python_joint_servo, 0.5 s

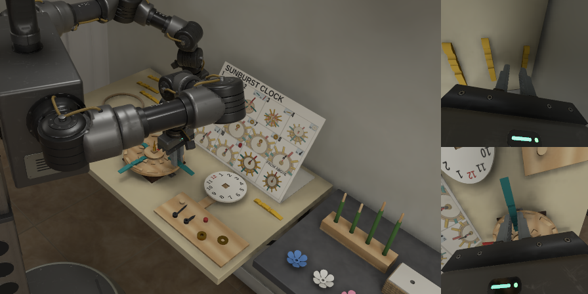R joints 93 1 -112 107 -67 -9 83, 439 -16 78, 10 4 -99, -93 -35 -11, 13. L joints 87 28 -108 73 -65 -10 56, 650 295 56, 23 8 -97, 95 18 24, 21. Torso joints 754. Base. Camera -76 -1122 1138, 40 66 -63, 89 -44 10
right.servo_j([1.629, 0.025, -1.952, 1.862, -1.174, -0.158, 1.455])
right.gripper.move(0.013)
left.servo_j([1.515, 0.497, -1.879, 1.282, -1.129, -0.176, 0.982])
left.gripper.move(0.021)
torso.move(0.754)
base.move(0.000, 0.000, 0.000)

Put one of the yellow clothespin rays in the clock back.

right.servo_j([1.585, -0.059, -1.960, 1.808, -1.173, -0.198, 1.492])
right.gripper.move(0.007)
left.servo_j([1.470, 0.464, -1.893, 1.132, -1.042, -0.185, 1.015])
torso.move(0.755)
